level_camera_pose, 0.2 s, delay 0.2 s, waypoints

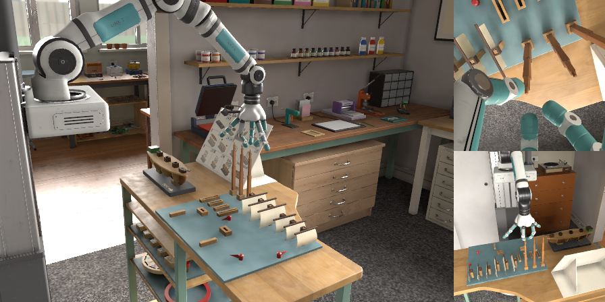R 93 443 1444, 0 100 0, 71 0 71, 27, tips 0 -22 146, 112 -36 130, 13 17 146, -12 17 146, -112 -36 130. Base. Camera 703, 0 31 95, 100 -2 0
R523611611500600500571500571027t500500500i500500500m500500500r500500500l500500500 B500500500

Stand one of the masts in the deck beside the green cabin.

R523614611500600500571500570026i502499498l498499498
